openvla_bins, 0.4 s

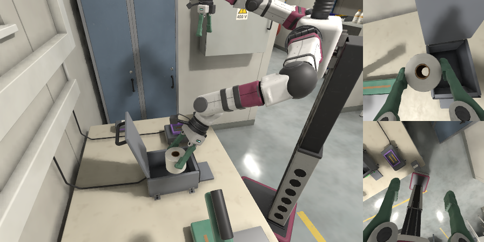R 116 -453 1028, 0 82 57, 54 -48 70, 100. L -19 121 695, -55 78 30, -33 -53 78, 71. Camera 700, 0 -82 -57

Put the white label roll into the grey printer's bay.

128 128 128 128 128 128 255 98 120 182 128 129 129 153
